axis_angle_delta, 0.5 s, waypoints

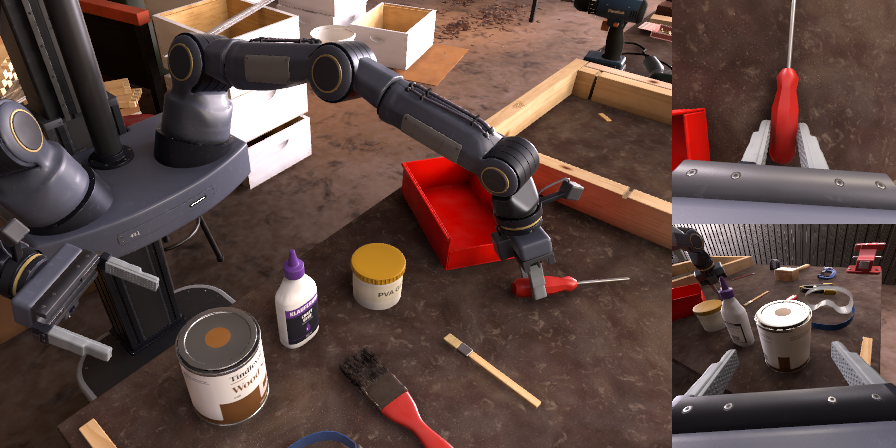R 444 -219 132, 82 48 -31, 50 -87 0, 110. L 770 299 22, 33 12 -94, 74 -65 17, 31. Camera 973 -369 663, -54 56 -63, 73 69 -2

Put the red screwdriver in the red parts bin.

right position: 0.0 0.0 0.0; rotation: -0.46 -0.58 -0.67 0.1
left position: -2.2 1.0 7.1; rotation: 0.13 -0.05 -0.99 7.2; gripper: 0.0
